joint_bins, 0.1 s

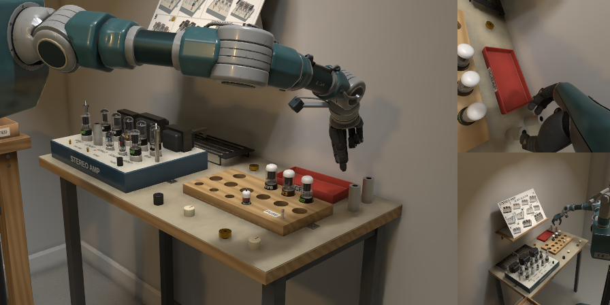R joints 24 89 -42 72 115 -38 -50, 474 -609 922, 5 -16 -99, 96 28 0, 40, tips 15 19 125, 24 75 125, 7 74 125, -10 40 66, -22 39 59. Torso joints 727. Base. Camera -825 -877 1361, 87 38 -31, 40 -92 1

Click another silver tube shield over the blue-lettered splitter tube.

129 123 129 119 128 126 122 107 128 128 128 128 128 128 128 128 128 128 128 128 128 128 128 128 128 128 128
